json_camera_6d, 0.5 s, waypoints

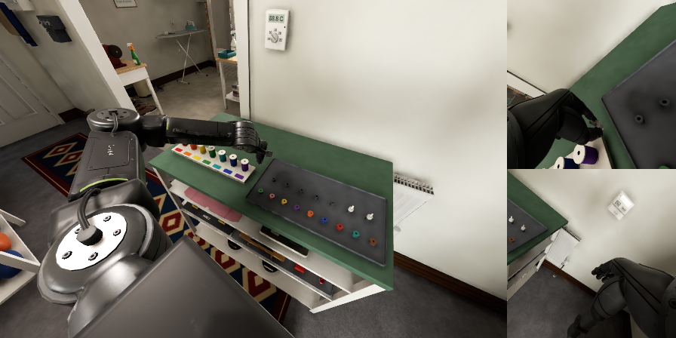R 536 252 135, 0 70 72, 61 -57 55, 81, tips 13 -10 103, 18 89 104, 3 90 105, -11 90 102, -24 88 86. L 29 -37 663, 3 67 74, -42 68 -60, 4, tips 13 -28 105, 13 -50 105, 5 -37 52, -9 -36 47, -18 -35 43. Base. Head 38 46. Camera 556, 0 -70 -72
{"right": {"position": [0.536, 0.252, 0.135], "rotation": [-0.790, -0.441, 0.426, 0.613, -0.566, 0.551], "gripper": 0.081, "thumb": [0.013, -0.010, 0.103], "index": [0.018, 0.089, 0.104], "middle": [0.003, 0.090, 0.105], "ring": [-0.011, 0.090, 0.102], "little": [-0.024, 0.088, 0.086]}, "left": {"position": [0.029, -0.037, 0.663], "rotation": [0.905, 0.300, -0.302, -0.424, 0.680, -0.598], "gripper": 0.004, "thumb": [0.013, -0.028, 0.105], "index": [0.013, -0.050, 0.105], "middle": [0.005, -0.037, 0.052], "ring": [-0.009, -0.036, 0.047], "little": [-0.018, -0.035, 0.043]}, "base": [0.000, 0.000, 0.000], "head": [0.660, 0.800]}

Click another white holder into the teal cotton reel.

{"right": {"position": [0.535, 0.252, 0.135], "rotation": [-0.790, -0.440, 0.426, 0.613, -0.567, 0.551], "gripper": 0.081, "thumb": [0.013, -0.010, 0.103], "index": [0.018, 0.089, 0.104], "middle": [0.003, 0.090, 0.105], "ring": [-0.011, 0.090, 0.102], "little": [-0.024, 0.088, 0.086]}, "left": {"position": [-0.091, -0.083, 0.708], "rotation": [0.954, 0.216, -0.210, -0.301, 0.717, -0.629], "gripper": 0.000, "thumb": [0.014, -0.041, 0.101], "index": [0.015, -0.038, 0.102], "middle": [0.005, -0.038, 0.052], "ring": [-0.009, -0.036, 0.047], "little": [-0.018, -0.034, 0.044]}, "base": [0.000, 0.000, 0.000], "head": [0.658, 0.800]}
